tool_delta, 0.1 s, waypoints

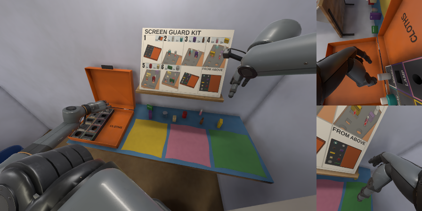R 328 252 393, 0 100 0, 57 0 82, 96, tips 17 -13 122, 29 106 123, 6 107 125, -18 107 121. L -385 517 560, -17 60 78, -93 17 -33, 30, tips 17 -14 124, 26 -78 125, 6 -43 75, -13 -40 67. Base. Head 35 42. Camera 629, 0 67 74, 100 0 0

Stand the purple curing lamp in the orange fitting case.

R500500500 L509485493491490496501t500500500i500500500m500500500r500500500 E498500
